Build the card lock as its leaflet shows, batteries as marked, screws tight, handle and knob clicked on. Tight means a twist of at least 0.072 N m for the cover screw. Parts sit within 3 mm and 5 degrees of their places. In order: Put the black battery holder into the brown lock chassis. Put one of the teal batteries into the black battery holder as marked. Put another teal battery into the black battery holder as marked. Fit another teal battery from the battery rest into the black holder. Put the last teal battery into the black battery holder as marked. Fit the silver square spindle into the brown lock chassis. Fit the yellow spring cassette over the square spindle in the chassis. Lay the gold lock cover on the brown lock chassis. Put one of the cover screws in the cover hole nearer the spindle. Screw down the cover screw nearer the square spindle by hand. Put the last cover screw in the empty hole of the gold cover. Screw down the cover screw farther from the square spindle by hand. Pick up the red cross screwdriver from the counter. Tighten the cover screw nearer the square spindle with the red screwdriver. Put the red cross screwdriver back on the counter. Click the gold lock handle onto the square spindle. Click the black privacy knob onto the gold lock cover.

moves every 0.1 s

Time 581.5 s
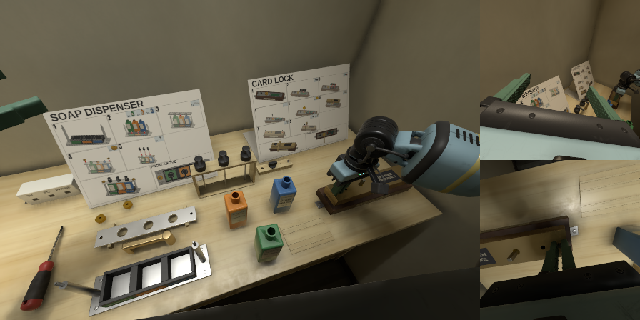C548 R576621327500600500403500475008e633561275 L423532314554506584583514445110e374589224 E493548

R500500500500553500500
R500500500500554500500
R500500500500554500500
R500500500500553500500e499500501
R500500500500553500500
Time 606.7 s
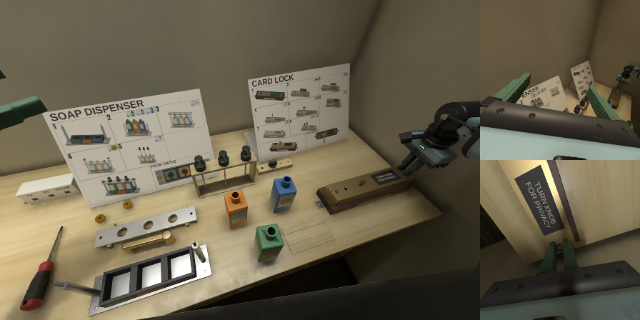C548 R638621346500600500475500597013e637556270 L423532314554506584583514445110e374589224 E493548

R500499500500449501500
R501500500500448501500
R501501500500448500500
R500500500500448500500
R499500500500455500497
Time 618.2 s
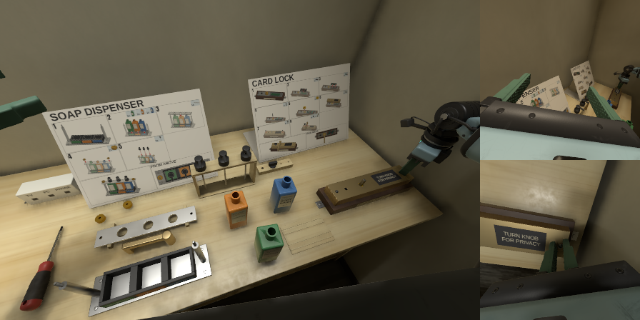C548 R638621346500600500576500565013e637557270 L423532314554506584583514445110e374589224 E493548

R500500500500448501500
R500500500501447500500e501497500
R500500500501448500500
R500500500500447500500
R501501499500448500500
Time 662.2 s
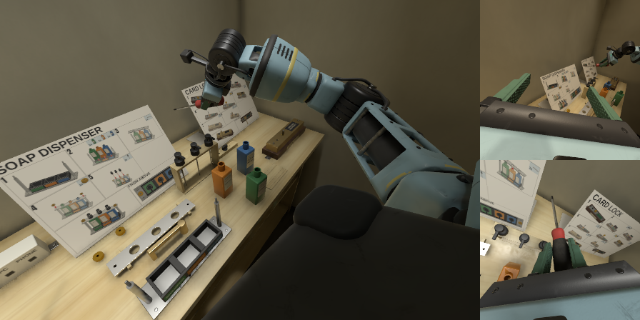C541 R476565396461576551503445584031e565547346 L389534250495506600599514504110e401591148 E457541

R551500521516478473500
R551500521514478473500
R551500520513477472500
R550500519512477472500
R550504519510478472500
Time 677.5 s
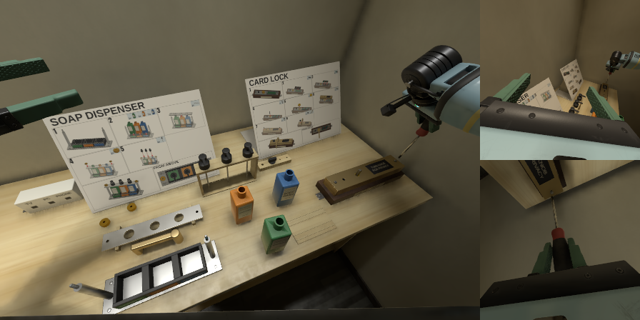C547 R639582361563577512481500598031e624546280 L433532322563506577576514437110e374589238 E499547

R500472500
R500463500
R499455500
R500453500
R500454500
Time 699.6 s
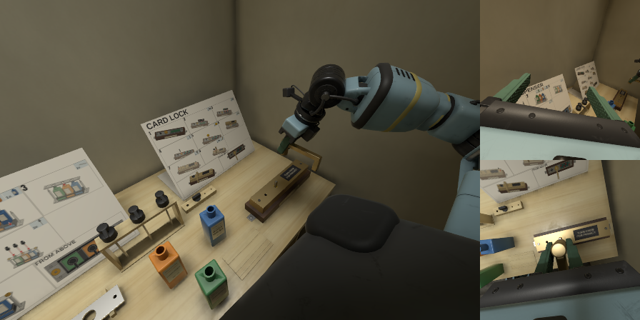C541 R546585361478594526577500564024e625544310 L393534264508506599599514491110e392591161 E464541

E616528
E587521
E552512
hold
hold
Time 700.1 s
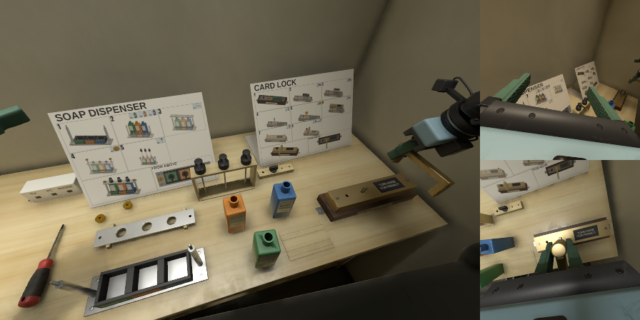C547 R600582330492594533597500524024e648541249 L420532310551506586585514449110e374589218 E490547

hold
hold
hold
hold
R498514500
R496529501
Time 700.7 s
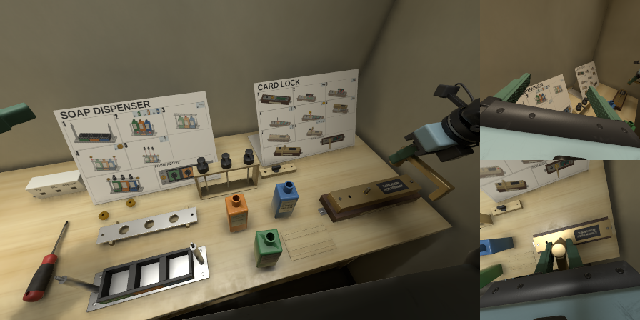C547 R600587329492594533597500523024e648542248 L420532311552506585584514448110e374589220 E491547

R495540501
R495544501500499500500
R496540500
R497533499
R499522499
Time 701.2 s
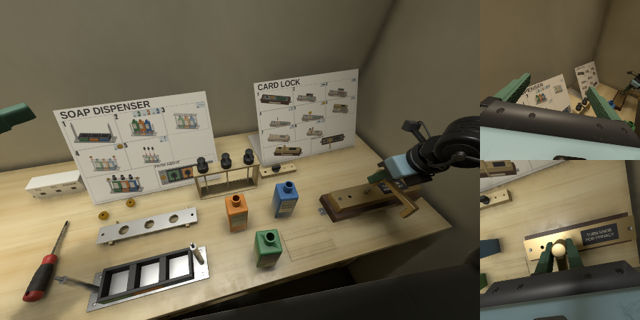C547 R598608330492594533597500524024e648544250 L420532311552506585584514448110e374589219 E491547

R500512500
R500505500
hold
hold
hold
R500501498
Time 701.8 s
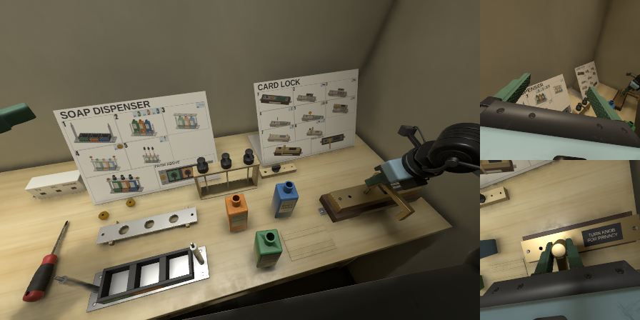C547 R598610330492594533597500524024e648545250 L420532311552506585584514448110e374589219 E491547

R501503497500500499500
R501505497
R500507498
R500508499
R500506500
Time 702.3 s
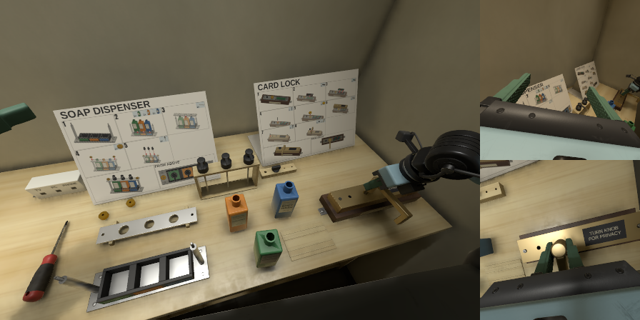C547 R598613329493594533597499524024e648545250 L420532311552506585584514448110e374589219 E491547

hold
hold
hold
R500502500
R500505500
R500508500
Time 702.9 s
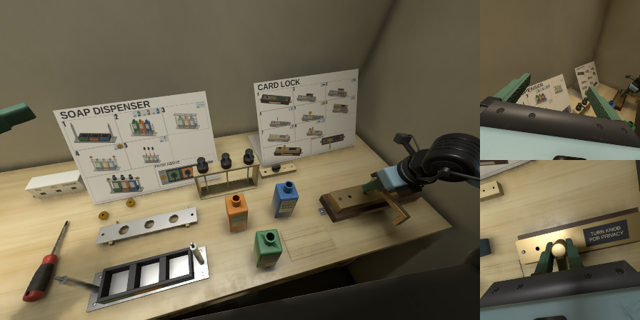C547 R598615329493594533597499524024e648546251 L420532311552506585584514448110e374589219 E491547

R500510500
R500510500
R500508500
R500508499
R500511499
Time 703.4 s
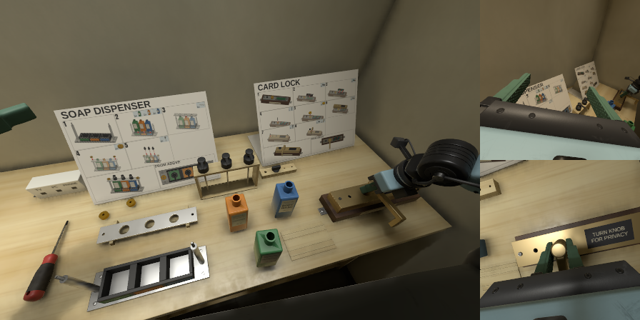C547 R598618329492594535597499524024e648547252 L420532311552506585584514448110e374589220 E491547

R500512499
hold
R500512499
hold
R500510499
R500508499
R500503499
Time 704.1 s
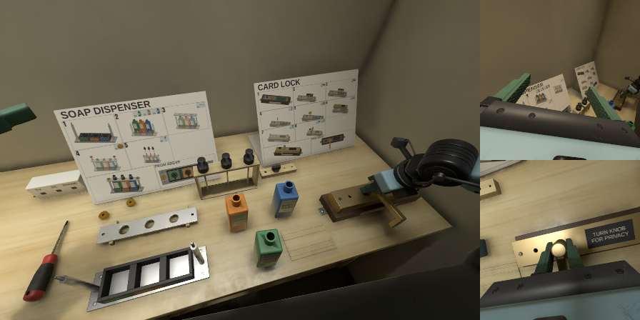C547 R598618329492594534597500524024e647547251 L420532311552506585584514448110e374589220 E491547

R500499499
R500497499
R500495499
hold
hold
E491499
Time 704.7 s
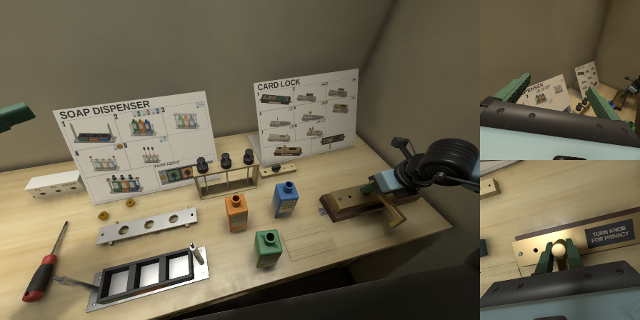C547 R598618329492594534597500524024e647546251 L420532311552506585584514448110e374589219 E491547

E467497
E434494
E405491
E389490
E393490
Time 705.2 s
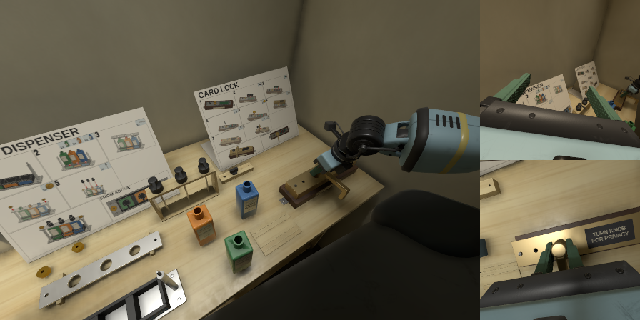C545 R558619355481594529583500556024e631547299 L397533277519506598597514481110e385589174 E471545

E416492
E451495
hold
hold
hold
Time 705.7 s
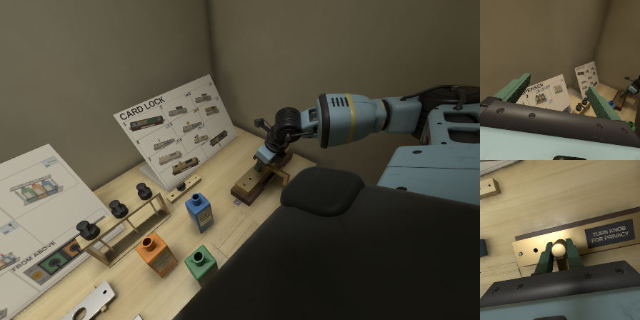C544 R519619365474594522563500578024e605548333 L388533244490506599599514509110e406590142 E454544

hold
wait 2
R501496500
R501498500500500500512
hold
hold
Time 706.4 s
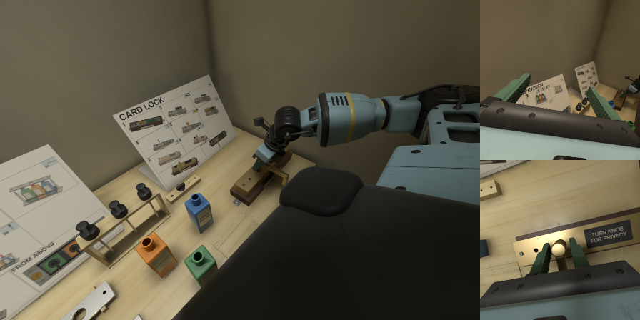C544 R518619366473594522563500578036e605548333 L388534244489506599599514510110e406590143 E454544

hold
hold
R500497499
R500492499
R500483499
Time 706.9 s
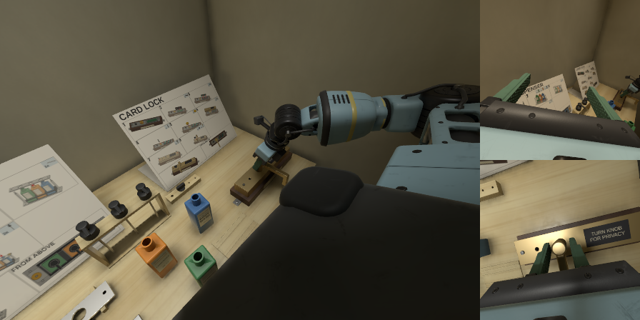C544 R519616365474594522563500578036e605547333 L388533244489506599599514510110e406590142 E454544

R499476499500499500500
R492477499500494499500
R482481497500489498510
R468490494499481496500
R456497492498473495500e461516524
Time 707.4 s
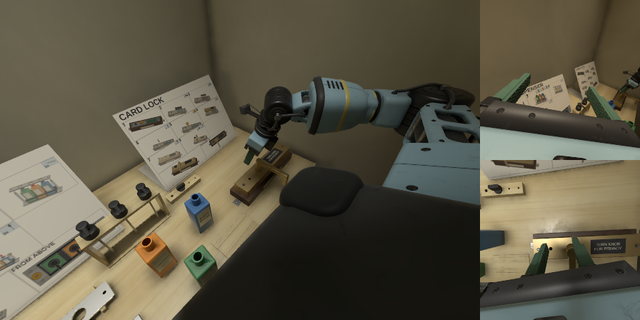C544 R508607363473595515543498590046e600549337 L388533244489506599599514510110e406590143 E454544

R451500491498469495500e454515524
R451499491499469496500
R451500490499469498500
R451501489498468499500
R451501490498468500500
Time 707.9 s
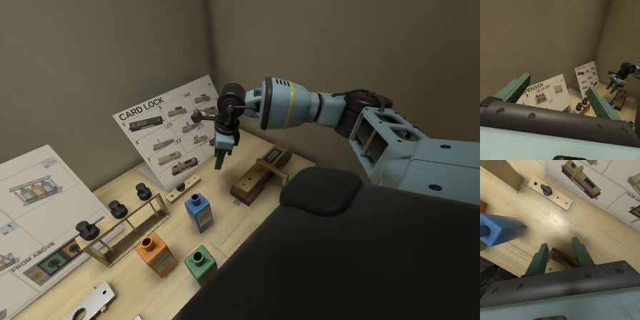C544 R481607358475597496484500599046e573557347 L388534244489506599599514510110e406590143 E454544

R452503491498469501500
R453509491498470502500
R456515490498471503500
R457519491498471505500
R459522492498472505500
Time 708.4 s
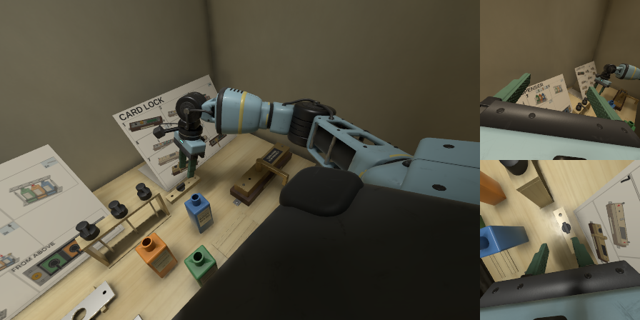C544 R458613353477595479437502577046e545563348 L388534244489506599599514510110e406590143 E454544

R470523494499480504500
R483523496500489503500
R493519499501495501500
R499512501
R500506500
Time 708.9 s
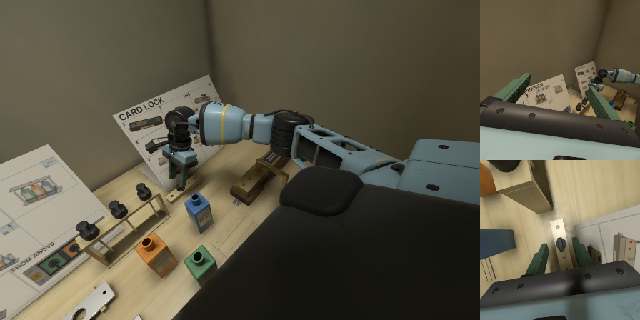C544 R448624351479594473421500562046e534568344 L388534244489506599599514510110e406590142 E454544

hold
hold
hold
R502505501
R502509501499500501500
R501513501
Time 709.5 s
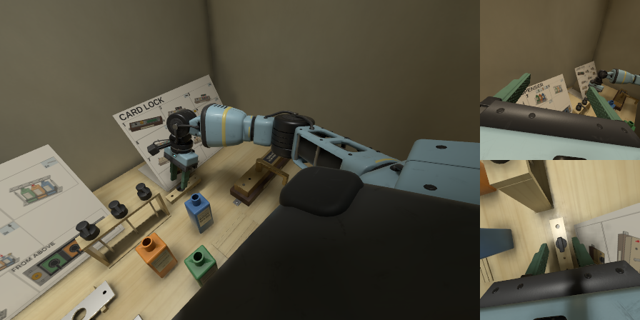C544 R449626351479594473422500562046e534569344 L388534244489506599599514510110e406590143 E454544

R500513500
R500511499
R500507500
hold
hold
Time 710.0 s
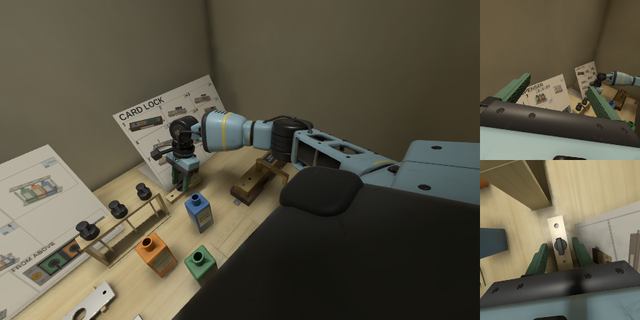C544 R449631351478594473422500562046e534572343 L388534244489506599599514510110e406590143 E454544

R500500500500500500460
R500500500500500500460
R500500500500500500460
R500500500500500500472
hold
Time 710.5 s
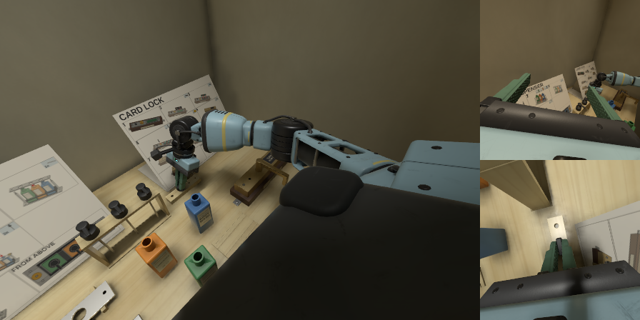C544 R449631351478594473422500562009e534572343 L388534244489506599599514510110e406590143 E454544

hold
hold
R500497500
R500492500
R500485500
R502481500
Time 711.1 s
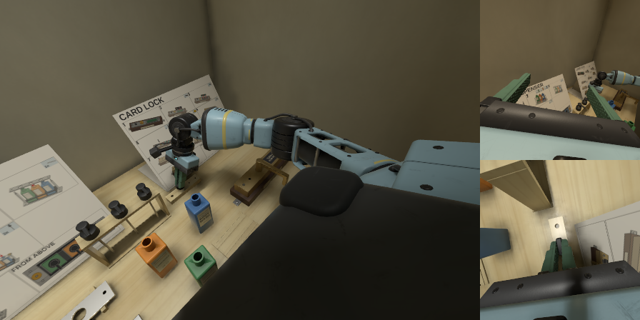C544 R449628351478594473422500562009e535570344 L388534244489506599599514510110e406590143 E454544

R508480500
R516481501e518488508
R530484502
R543488501
R548488501
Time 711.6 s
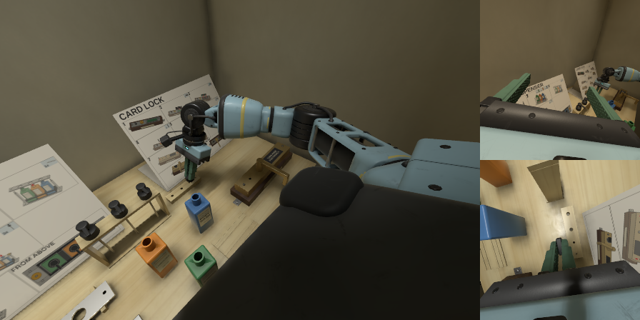C544 R462618352478594473422499562009e549565347 L388533244490506599599514510110e406590142 E454544

R548489501
R549490501
R548490501
R548490501
R548490502500500499500
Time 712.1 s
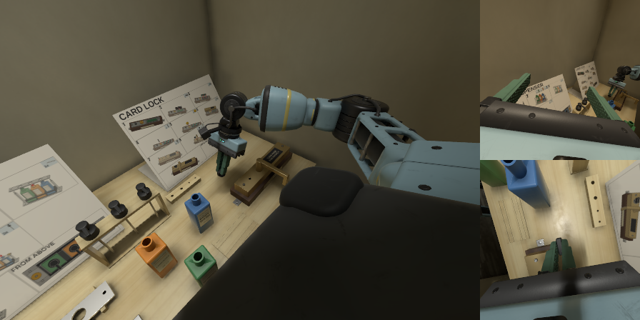C544 R489612352478594473422499562009e575559346 L388533244489506599599514510110e406590142 E454544

R548489502
R546491501
R533500501
R519510501
R508513500
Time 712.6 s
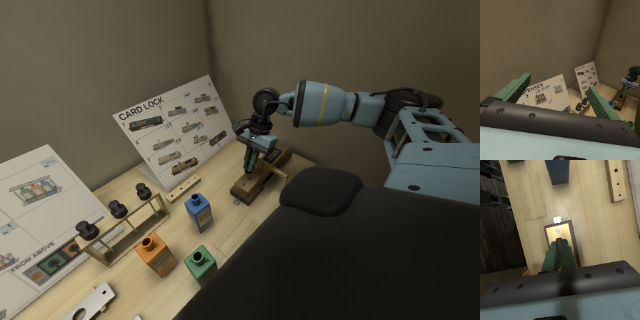C544 R509611353479594473422500562009e592553341 L388533244489506599599514510110e406590143 E454544

R502511500
hold
R500502500
hold
hold
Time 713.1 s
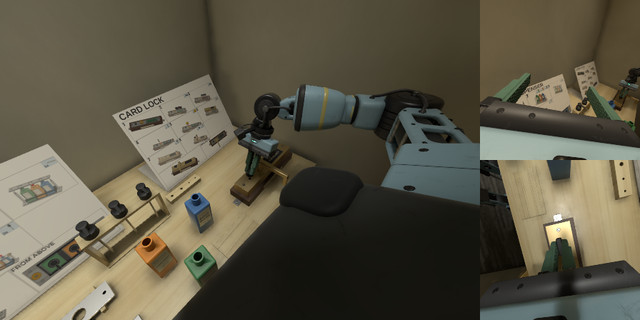C544 R510614353479594473422500562009e593554340 L388533244489506599599514510110e406590142 E454544

R501502501
R501504502499499500500
R501507501
R500509500
R500509500
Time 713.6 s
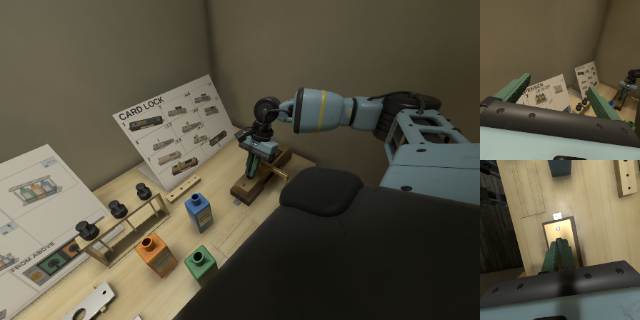C544 R510617354479594472421501562009e593555340 L388533244489506599599514510110e406590142 E454544

R500507500
hold
hold
hold
R500503500
R500507500
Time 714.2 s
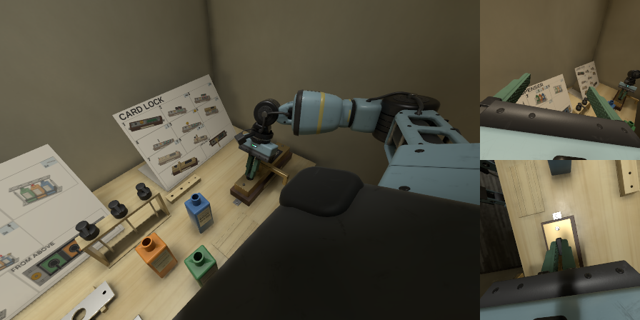C544 R510619354479594472421500562009e592555340 L388533244489506599599514510110e406590142 E454544

R500508500
R500508500
R500511500
R500513500
R500513500
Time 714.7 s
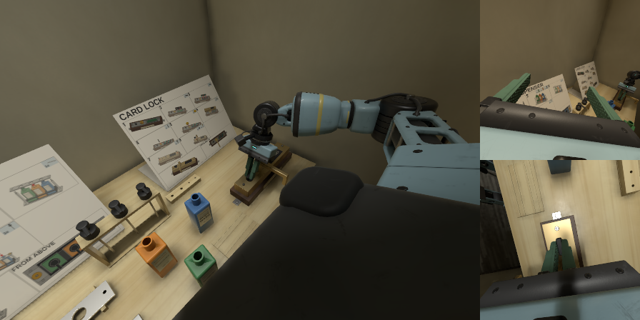C544 R510620354478594472421500562009e592556341 L388533244489506599599514510110e406590143 E454544

R501514500
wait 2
R500512500
R500510500
R500506500
R500501500
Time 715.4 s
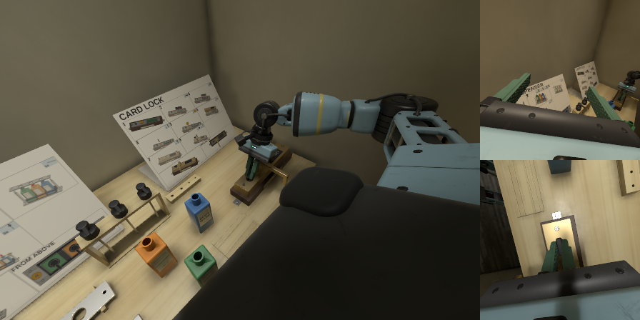C544 R510620354479594472421500562009e592556341 L388533244489506599599514510110e406590143 E454544

R500499500
R500497500
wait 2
R500498500
R500500500500500500525
hold
